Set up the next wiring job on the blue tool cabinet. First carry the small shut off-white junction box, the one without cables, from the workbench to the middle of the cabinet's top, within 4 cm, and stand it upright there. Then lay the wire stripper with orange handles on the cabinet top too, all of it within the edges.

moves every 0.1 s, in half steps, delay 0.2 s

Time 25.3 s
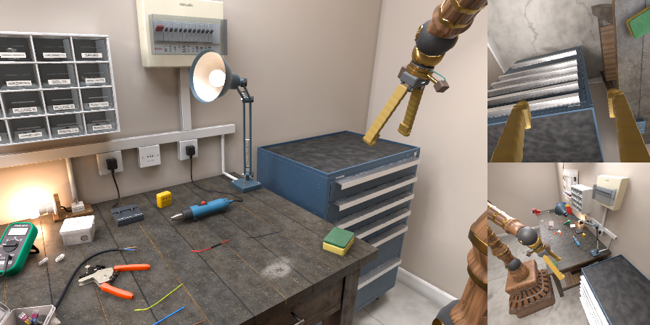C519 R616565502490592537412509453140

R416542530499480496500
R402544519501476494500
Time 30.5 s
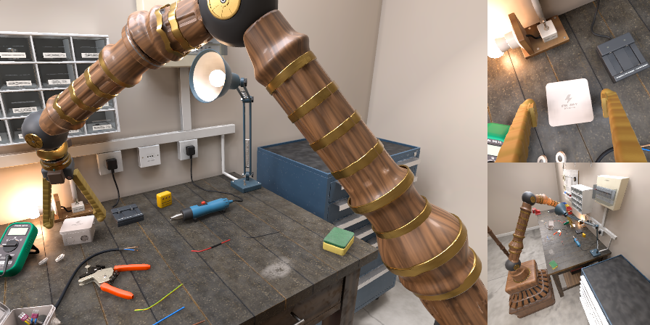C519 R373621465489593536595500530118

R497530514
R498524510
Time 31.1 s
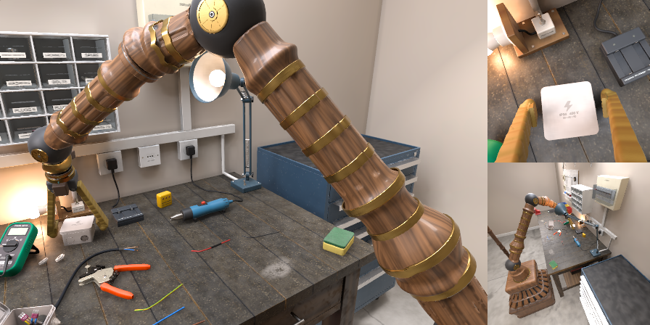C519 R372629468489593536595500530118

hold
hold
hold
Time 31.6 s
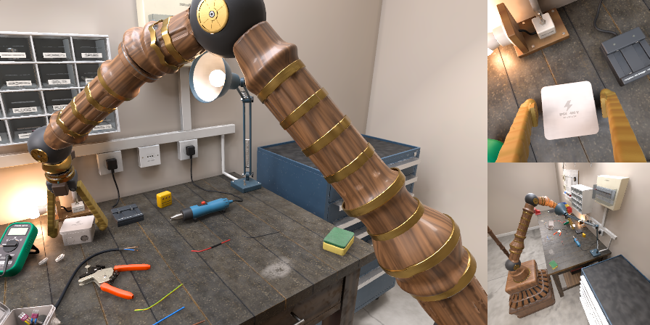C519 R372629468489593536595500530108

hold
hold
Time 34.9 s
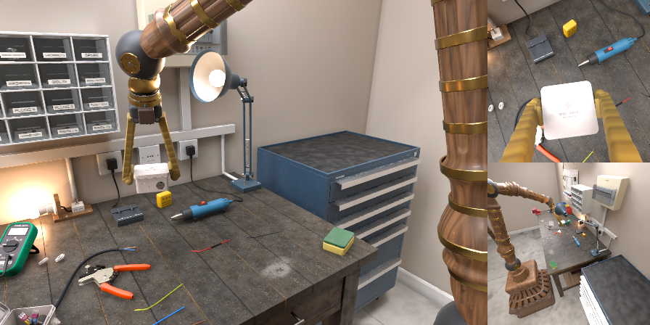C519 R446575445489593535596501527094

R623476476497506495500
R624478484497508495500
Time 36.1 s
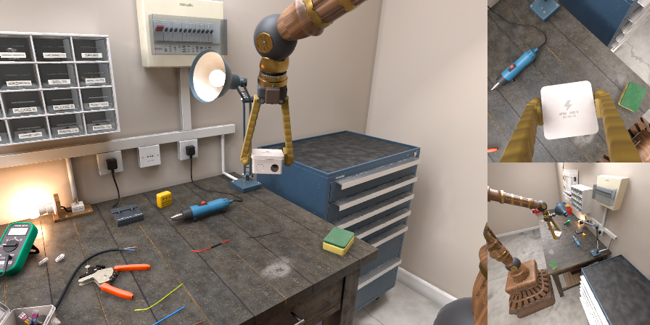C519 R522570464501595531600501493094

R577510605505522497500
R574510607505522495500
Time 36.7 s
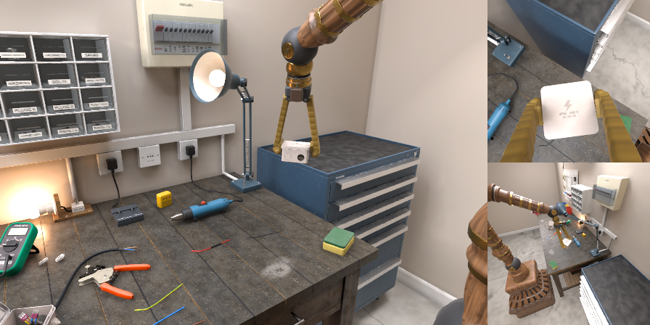C519 R547573498508595530595501470094

R567510611505516495500
R567510613505514497500
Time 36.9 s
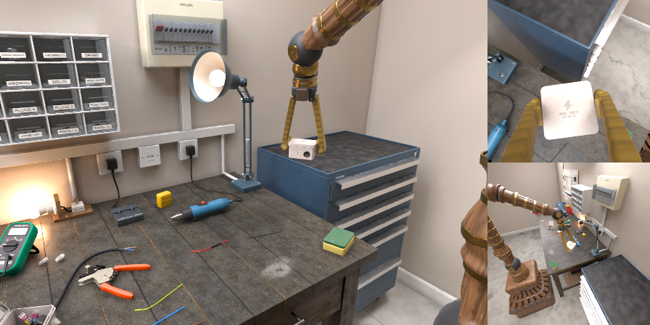C519 R554574510511595530593501464094

R567512615505512497500
R565512615505512497500
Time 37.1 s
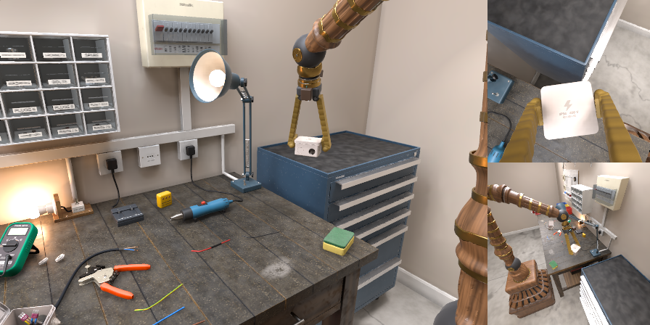C519 R562575522513595530591501459094

R565512613505510497500
R565512615505510497500
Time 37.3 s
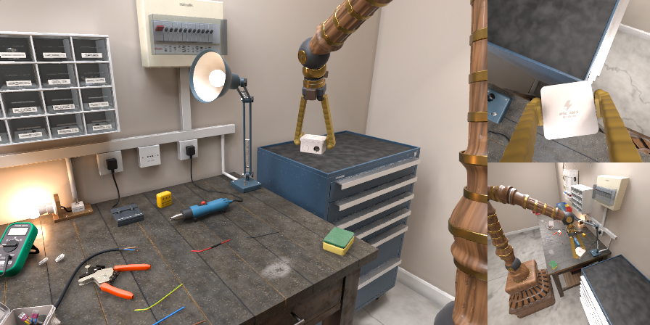C519 R569576534515594530589500455094

R565512615505510497500
R565514615505510495500
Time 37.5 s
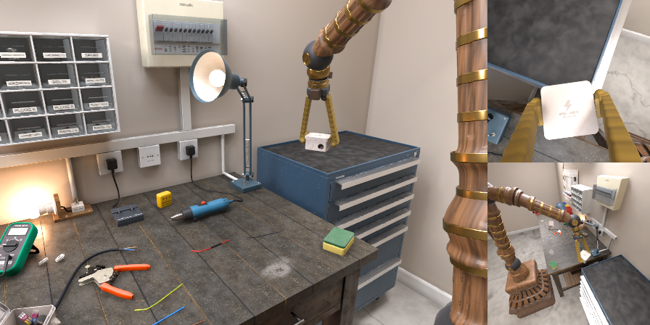C519 R576578546516594530588501452094

R562516617505508495500
R562516617505508497500
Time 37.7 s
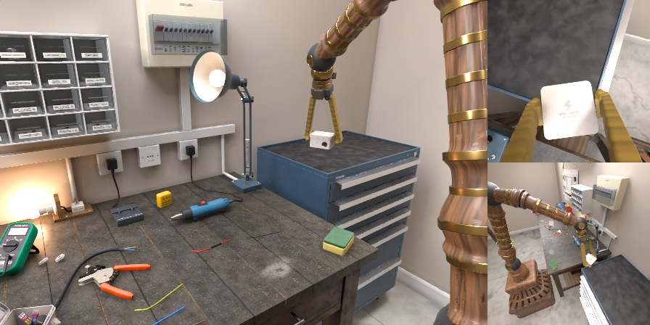C519 R583579558518594530586500449094

R562516617504508499500
R561518614505506497500
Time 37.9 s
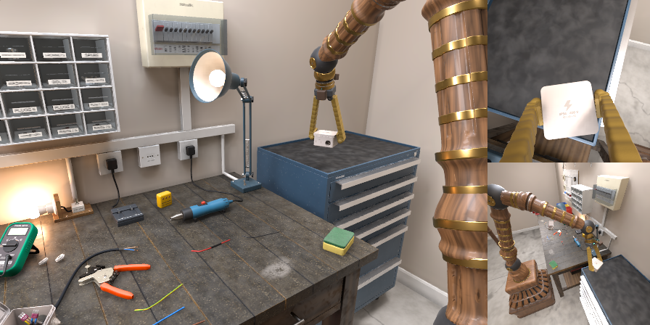C519 R590581571519594530584500446094

R561520614505506497500
R560520616505506497500
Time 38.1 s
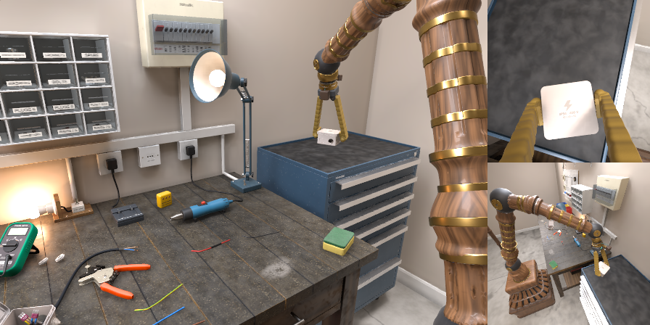C519 R597583583520593529583500444094

R560524616504506499500
R559526614504504499500
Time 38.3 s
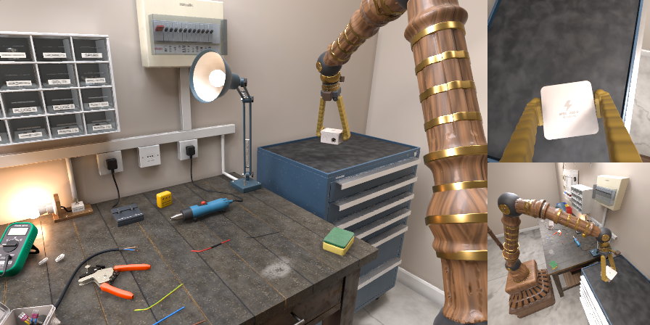C519 R603585596521593529581500442094

R559530612502504498500
R556536607503506496500
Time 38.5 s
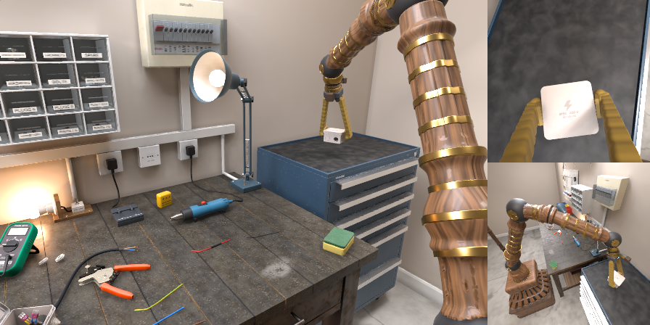C519 R610587608522593529580500440094

R549542593
R536544575504502499500
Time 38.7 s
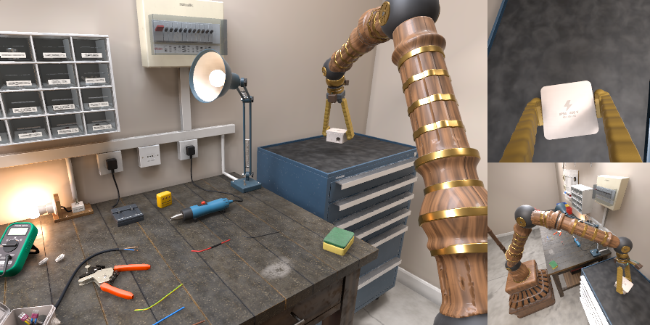C519 R616591620523593528579499439094

R523544546504502499500
R510540520
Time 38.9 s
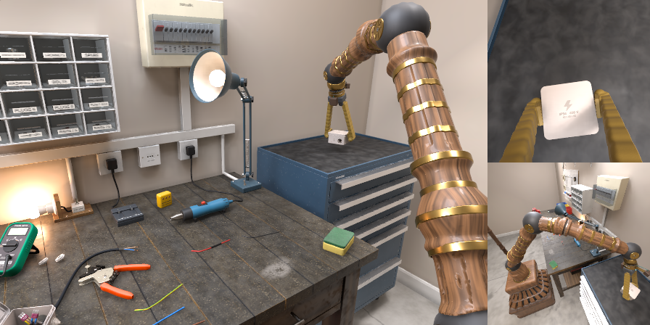C519 R620596628523593528578499438094

R503528507
R500516500
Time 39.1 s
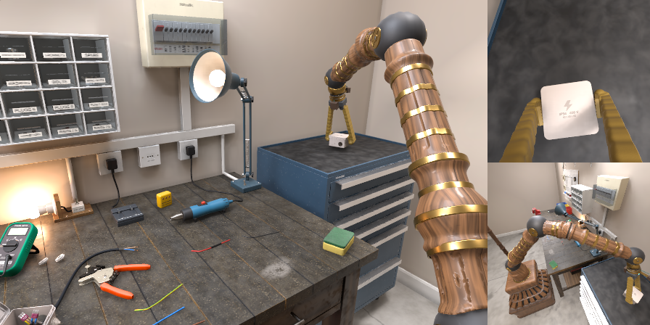C519 R622601631524593529578500437094

R500510500
R500508500
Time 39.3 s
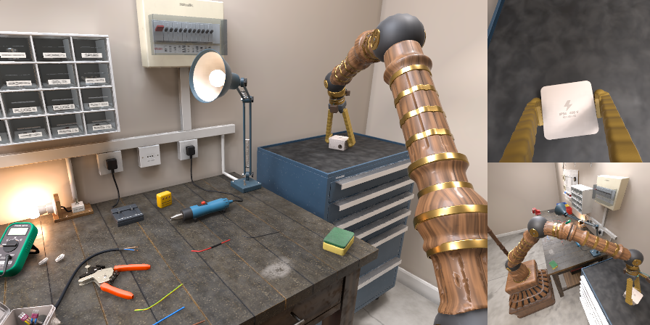C519 R622603631524592530578500437094

hold
hold
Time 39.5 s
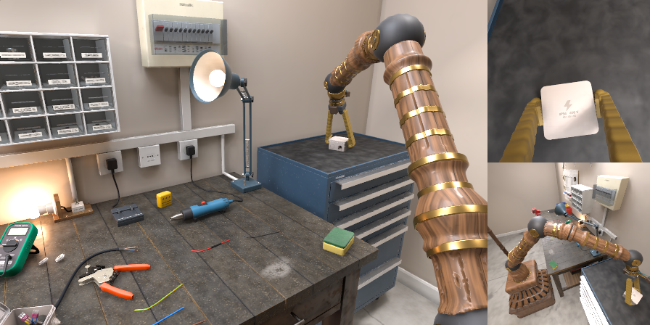C519 R622604631524592530578500438094

R500502500500500500524
hold
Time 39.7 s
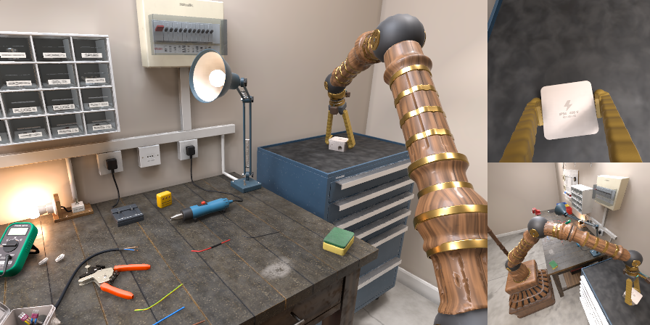C519 R622604631524592530578500437094

hold
hold
R500498500
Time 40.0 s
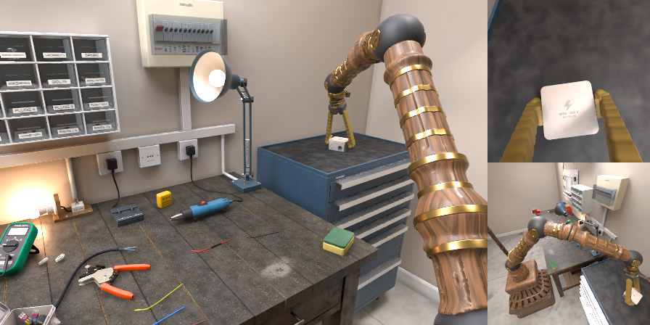C519 R622604631524593530578500437098

hold
hold
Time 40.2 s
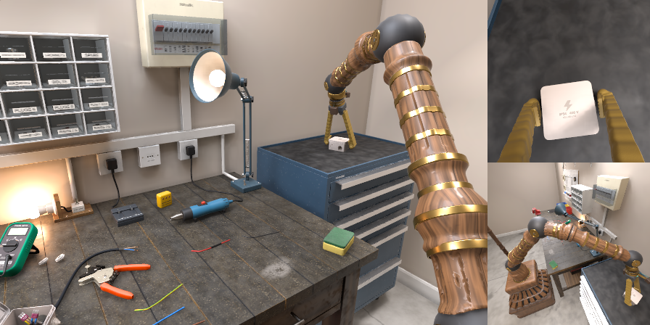C519 R622604631524592530578500437114

hold
R492472490
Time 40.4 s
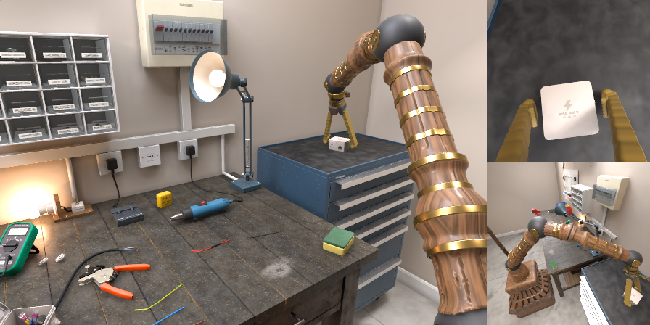C519 R622604631524592530578500437118

R482444478500498500500
R467432459500496500500
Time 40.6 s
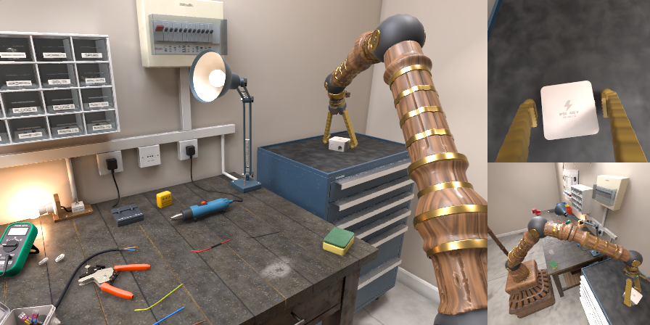C519 R621602630524593530578500437118

R453442438498492500500
R439456416498488500500
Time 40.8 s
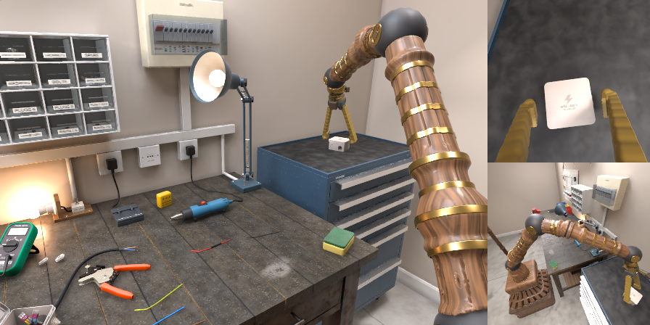C519 R618595626523592530579500439118

R429474404498486502500
R428482400498486502500
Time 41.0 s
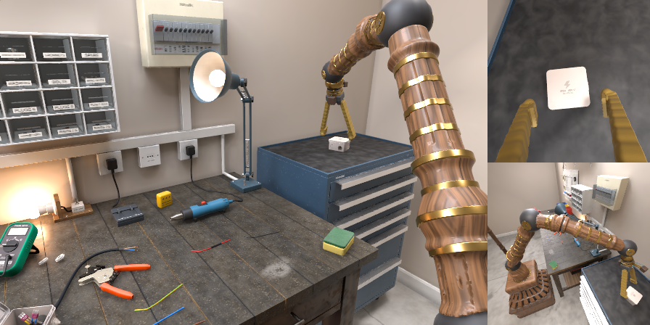C519 R611590617522592531582500442118

R427488398495484503500
R427492398495482503500
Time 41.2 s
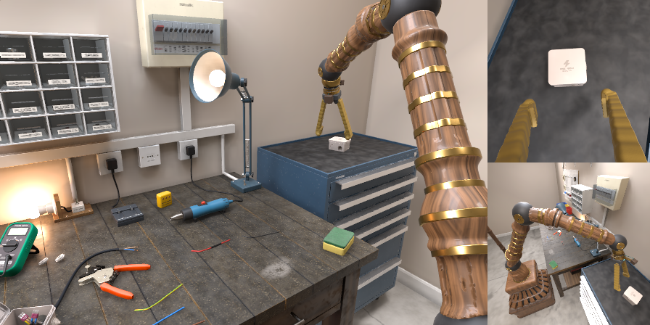C519 R603588606521592533585500447118

R427492398495482503462
R427494398495482503500
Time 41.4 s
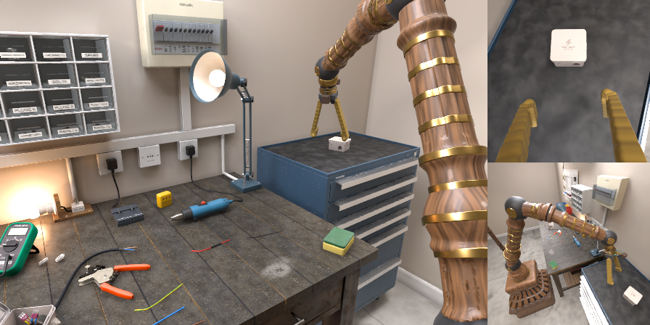C519 R595587595518593533588500453118

R427496398495480503500
R429498398493480503500
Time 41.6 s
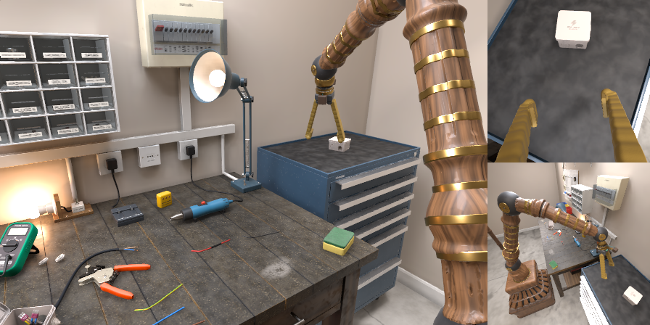C519 R587586583515593534591500459118

R427498398493478503500
R429498398493478503500
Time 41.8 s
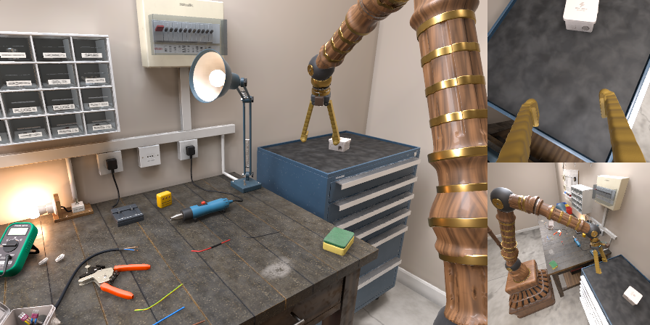C519 R579586572512593534594500467104

R429498398493476503500
R427498396493474503500
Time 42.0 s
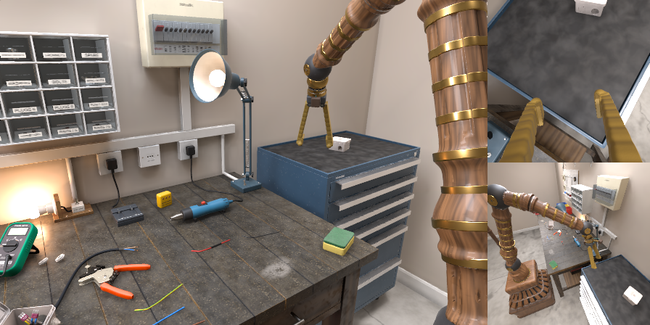C519 R571586560509594534597499475086

R429498396493476503500
R429500398493474503500
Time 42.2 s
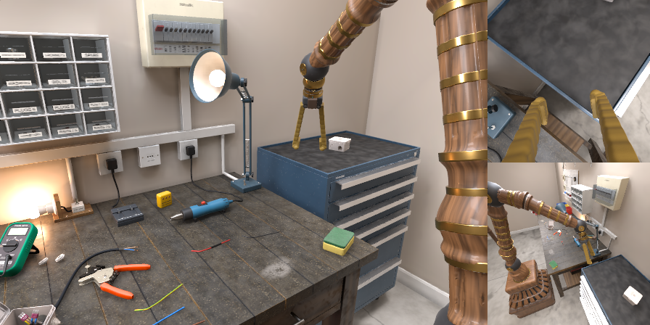C519 R563586548506594533599499485080

R429500396493472503500
R429498396496472501500
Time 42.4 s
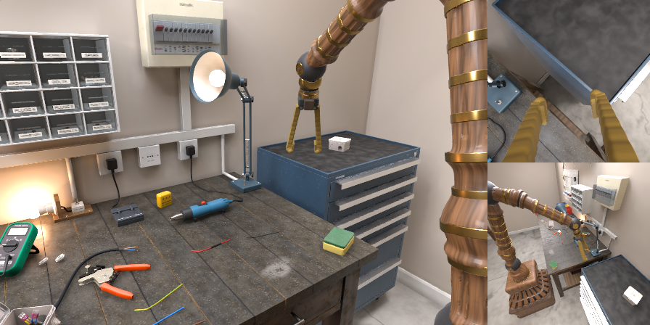C519 R555586537503595533600499494080

R429498396496472501500
R431500394493470503500
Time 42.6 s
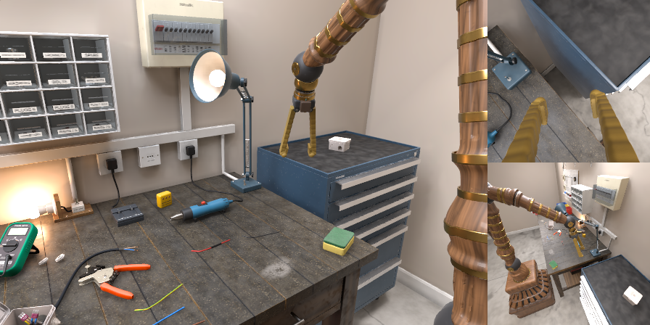C519 R547586525500595532600499505080

R431498394493470503500
R431496394496470501500
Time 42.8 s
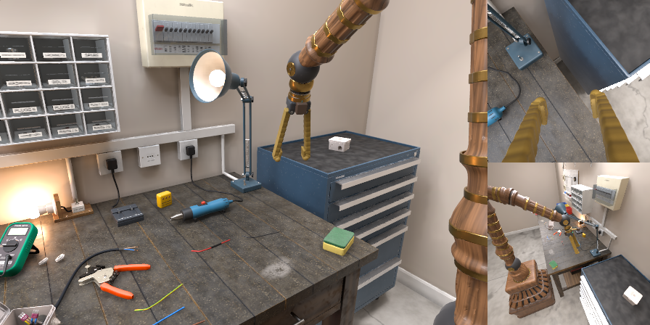C519 R539586513496595531599499516080

R434496393496468501500
R436496391493466503500
